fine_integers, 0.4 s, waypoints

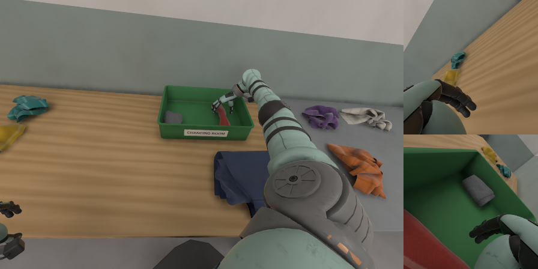R 502 -594 67, 0 0 -100, 63 77 -1, 77, tips 13 -5 104, 18 84 105, 4 84 105. L 462 173 108, 17 -1 -98, -98 9 -17, 44, tips 13 -11 104, 18 -68 105, 3 -68 106. Base. Head -42 40. Camera 134 -58 547, 47 -51 -72, -66 -74 10
50233,-59382,6665,-10564,-29557,88,7691,1251,-532,10418,1754,8406,10508,388,8432,10498,46233,17263,10780,-20302,22279,-1920,4414,1288,-1088,10437,1788,-6766,10513,348,-6758,10550,0,0,0,-7307,6979

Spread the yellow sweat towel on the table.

50243,-58832,11448,-10539,-29496,399,7720,1246,-529,10419,1764,8451,10516,389,8458,10496,46244,17306,10744,-20336,22326,-1885,4414,1303,-1097,10439,1792,-6770,10510,356,-6727,10566,2,-54,3,-7300,6980
